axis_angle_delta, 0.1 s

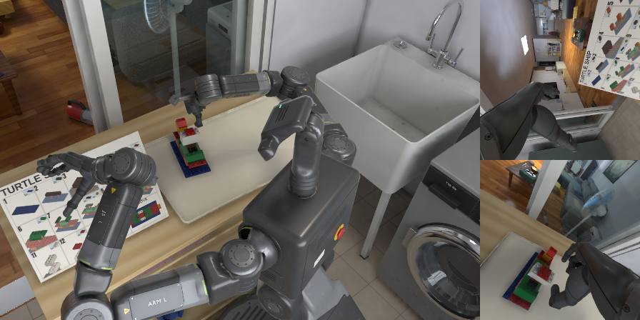R 525 -183 201, 0 0 -100, 88 -47 0, 34, tips 15 14 112, 15 81 114, 7 43 74, -10 40 66, -21 39 60. L 426 372 411, 37 69 -63, -92 36 -15, 96, tips 15 12 123, 21 -106 124, 4 -106 125, -13 -107 122, -28 -104 102. Base. Camera -268 670 1201, 40 -57 -72, -80 -60 4

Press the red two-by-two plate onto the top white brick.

right position: -4.2 -1.9 1.4; gripper: 4.9; thumb: 0.1 -1.1 1.2; index: 0.0 0.9 1.1; middle: 0.0 0.0 0.0; ring: 0.0 0.0 0.0; little: 0.0 0.0 0.0
left position: 0.0 0.0 0.0; rotation: 0.10 -0.99 -0.07 0.2
base: 0.0 0.0 0.0
